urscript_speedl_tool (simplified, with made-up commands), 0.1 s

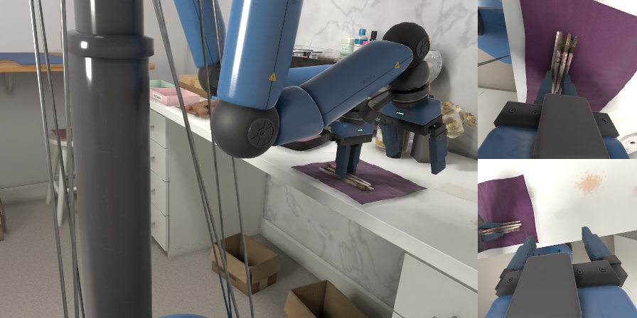R 351 242 776, 32 93 19, 51 0 -86, 94. L 282 348 976, 0 100 0, 86 0 52, 23. Base. Camera 1126, 2 32 95, 100 -6 0

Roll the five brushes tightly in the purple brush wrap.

right: speedl(in_tool([0.000, 0.000, 0.000, 0.00, 0.00, 0.00]), a=5)
right: rq_move(1)
left: speedl(in_tool([0.000, -0.005, -0.044, 0.00, 0.00, 0.00]), a=5)
left: rq_move(194)
set_base([0.000, 0.000, 0.00])
